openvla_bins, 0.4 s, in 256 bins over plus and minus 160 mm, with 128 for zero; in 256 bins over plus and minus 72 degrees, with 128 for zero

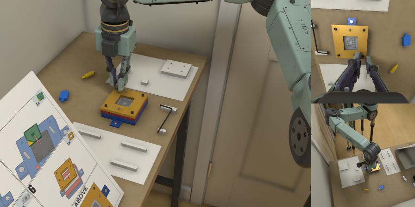R -96 -59 903, -3 76 64, -95 -22 21, 13. Base. Camera 594, 3 -76 -64

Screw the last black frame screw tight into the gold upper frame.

124 129 127 130 62 72 28 128 128 128
